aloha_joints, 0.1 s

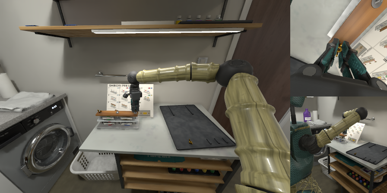R joints 124 29 64 96 -61 -79 -43, 752 -55 153, 0 2 -100, 98 19 1, 12. Torso joints 457. Base. Camera 141 -17 539, 89 -16 -43, -18 -98 0
[2.162, 0.503, 1.111, 1.680, -1.067, -1.373, -0.748, 0.11, 0.457, 0.000, 0.000, 0.000]

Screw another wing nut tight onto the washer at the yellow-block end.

[2.161, 0.503, 1.110, 1.684, -1.069, -1.369, -0.745, 0.06, 0.457, 0.000, 0.000, 0.000]
